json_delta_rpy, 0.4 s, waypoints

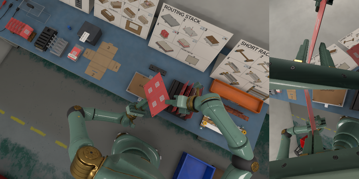R 458 59 307, -16 60 -78, 28 -73 -62, 1. L 431 147 191, 67 -32 67, 27 -73 -62, 27. Base. Camera 290 151 1101, 18 9 -98, 48 -87 0

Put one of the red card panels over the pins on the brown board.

{"right": {"position": {"x": -0.1, "y": 0.0, "z": 0.3}, "rotation": {"roll": 0.1, "pitch": 0.0, "yaw": 0.0}, "grip": 0.00}, "left": {"position": {"x": 3.1, "y": -1.6, "z": 3.0}, "rotation": {"roll": 0.0, "pitch": 0.1, "yaw": 0.0}}, "base": {"forward": 0.0, "left": -0.1, "turn_left": 0.0}}
